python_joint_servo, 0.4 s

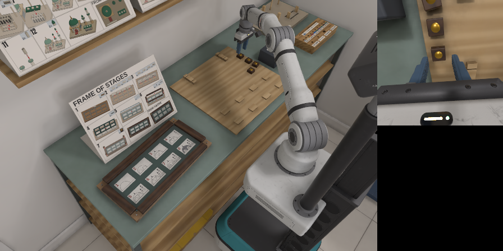R joints 35 63 48 0 69 -35, 657 -426 66, 0 0 -100, 1 100 0, 44. Torso joints 490. Base. Camera -80 797 1129, 42 -46 -78, -72 -69 2
arm.servo_j([0.619, 1.103, 0.832, -0.002, 1.209, -0.612])
arm.gripper.move(0.044)
torso.move(0.490)
base.move(0.000, 0.000, 0.000)

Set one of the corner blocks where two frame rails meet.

arm.servo_j([0.625, 1.122, 0.800, -0.005, 1.217, -0.616])
